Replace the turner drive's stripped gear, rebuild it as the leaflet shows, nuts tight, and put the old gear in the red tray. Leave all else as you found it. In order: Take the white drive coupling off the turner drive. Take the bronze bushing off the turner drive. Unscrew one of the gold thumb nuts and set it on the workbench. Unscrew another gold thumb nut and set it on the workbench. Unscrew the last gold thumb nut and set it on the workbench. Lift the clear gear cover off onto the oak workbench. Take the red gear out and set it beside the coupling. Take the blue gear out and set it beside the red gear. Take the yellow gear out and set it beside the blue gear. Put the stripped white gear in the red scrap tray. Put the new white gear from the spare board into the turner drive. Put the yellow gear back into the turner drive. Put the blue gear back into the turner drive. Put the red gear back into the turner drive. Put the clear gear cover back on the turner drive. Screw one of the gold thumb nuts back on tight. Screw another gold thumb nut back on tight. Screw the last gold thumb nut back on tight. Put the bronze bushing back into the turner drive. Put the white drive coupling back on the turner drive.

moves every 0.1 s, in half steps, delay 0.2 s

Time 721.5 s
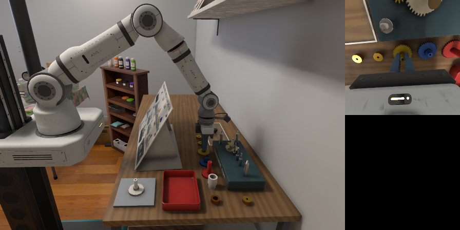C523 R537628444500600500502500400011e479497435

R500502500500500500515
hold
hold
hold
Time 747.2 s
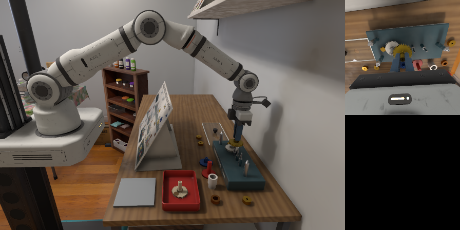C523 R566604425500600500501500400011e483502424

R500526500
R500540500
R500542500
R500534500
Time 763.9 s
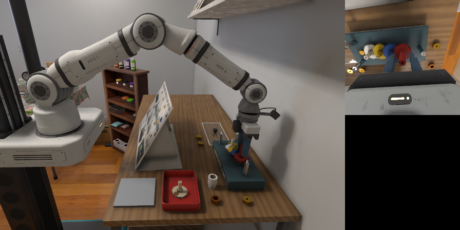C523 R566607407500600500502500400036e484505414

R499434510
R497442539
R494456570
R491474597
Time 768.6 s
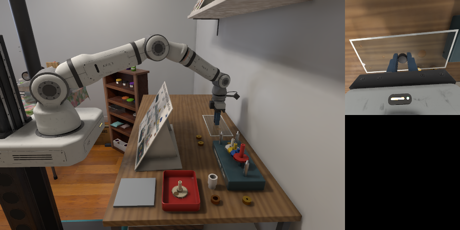C523 R560613491500600500501500400023e481516458

R505406444
R506418430
R505430416
R507448404
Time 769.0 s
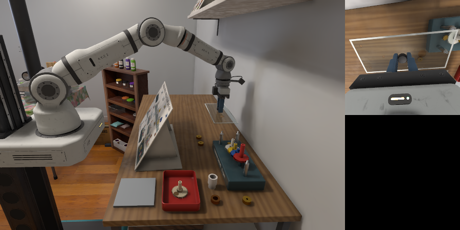C523 R561593480500600500501500400023e478503451

R507466397
R510482393
R509492391
R508500389
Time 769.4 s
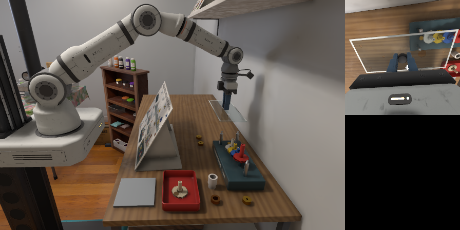C523 R562586462500600500501500400023e477496443

R509504391
R510510393
R509516396
R506528411
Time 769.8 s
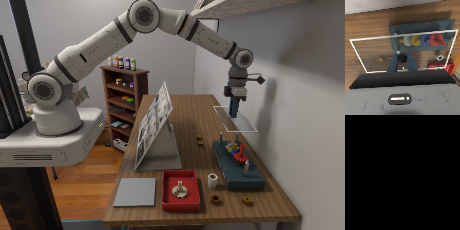C523 R564586436500600500501500400023e478494429

R505534433
R503532461
R502524483
R499514498
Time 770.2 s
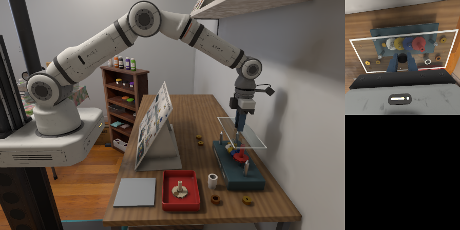C523 R566593421500600500501500400023e480497421

hold
hold
hold
R500510500
R500524500
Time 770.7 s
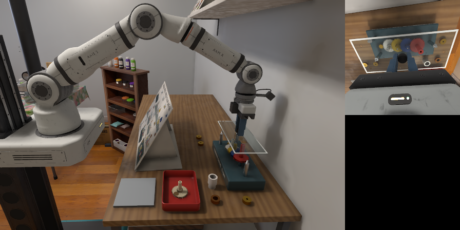C523 R566595421500600500501500400023e480498421

R500536500
R500536500
R498528501
R500516500
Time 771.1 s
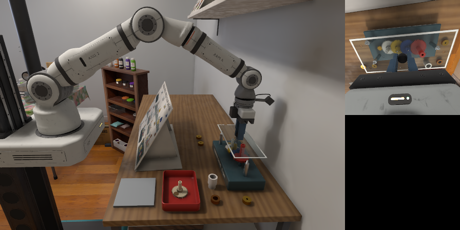C523 R566601421500600500501500400023e482500421

R497510499
R499508498
hold
hold
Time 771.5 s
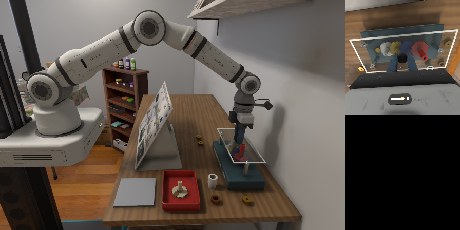C523 R566605421500600500501500400023e483503421

hold
R498502501
R498508501
R498510501
R500506500
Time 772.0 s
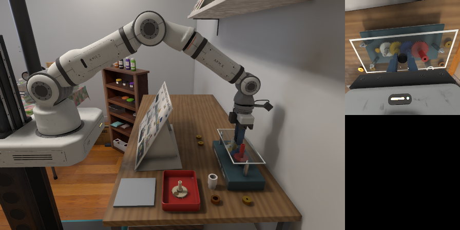C523 R566606421500600500501500400023e483503421

hold
hold
R500500500500500500515
hold
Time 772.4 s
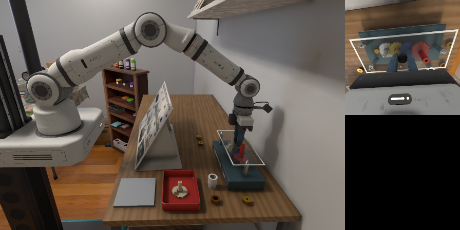C523 R566607421500600500501500400023e484504421

hold
hold
hold
hold
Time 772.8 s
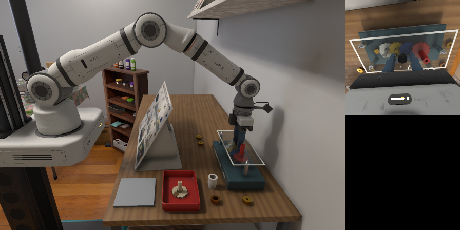C523 R566607421500600500501500400038e484504421

R500480500
R498458501
R492434509
R482422522500498500500
R470420545500494500500
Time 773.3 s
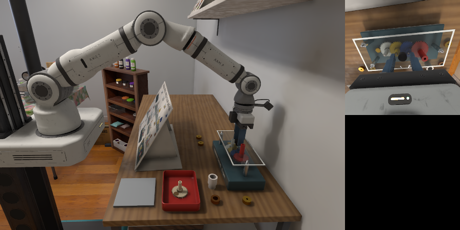C523 R566601421500600500501500400038e481500422

R458428563500490500500
R450442577500488500500
R448456585500490500500
R446482591501494502500
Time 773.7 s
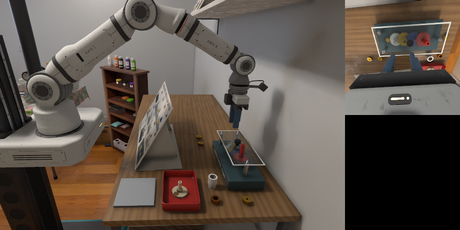C523 R559586431501600500507500400038e472487427

R448506594
R453530594
R457546589500504500500
R461560585500508500500
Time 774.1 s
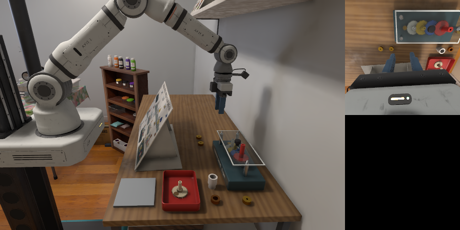C523 R548583451500600500510500401038e466481436

R464570578500508500500
R469580571501508502500
R474586563500508500500
R478594550500506500500
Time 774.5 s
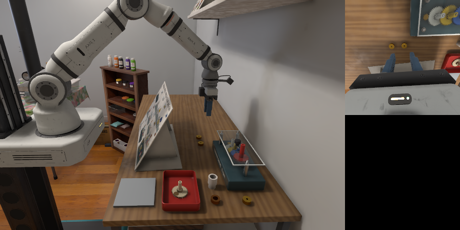C523 R540597468500600500506500400038e468486446

R482598538502504499500
R490592519
R495580507
R498556501500500500500
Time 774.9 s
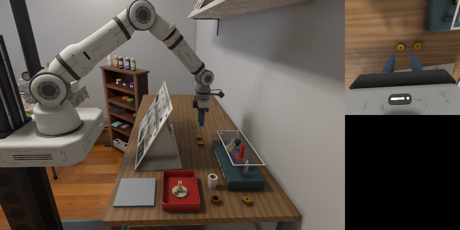C523 R536617478500600500502500400038e473496453

R500536500
R500516500
hold
hold
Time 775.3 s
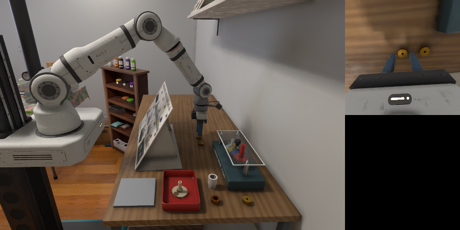C523 R536627479500600500501500400038e476501454

R500512500
R500526500
R500528500
R500520500
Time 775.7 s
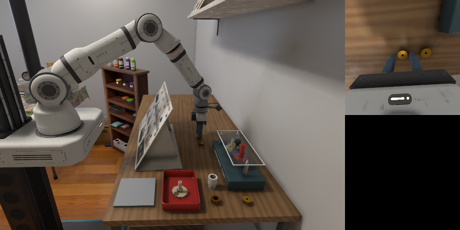C523 R536630479500600500501500400038e476502455

R500510500
hold
hold
hold
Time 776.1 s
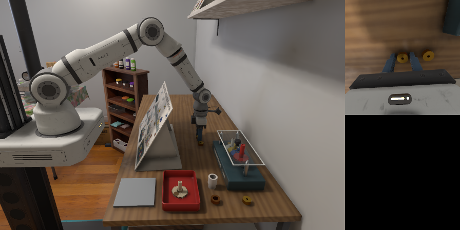C523 R536634479500600500502500400038e478505455

R499500498500500500462
hold
hold
R500498500
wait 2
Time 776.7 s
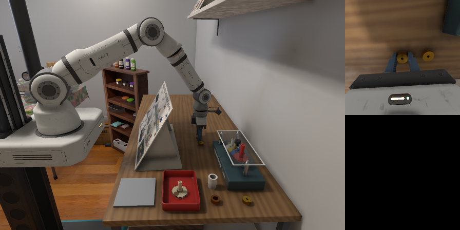C523 R536634478500600500502500400027e478505455

hold
hold
R500480500
R502456499500496500500
R504432495500490500500
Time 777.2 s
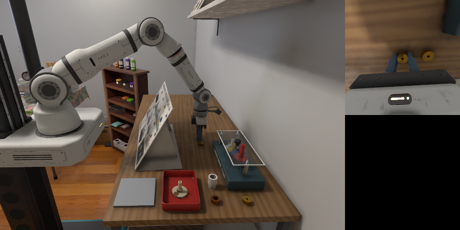C523 R536633478500600500502500400026e478505455

R509422492500482500500
R515418487500470500500
R522420483500458500500
R532424475500442500500
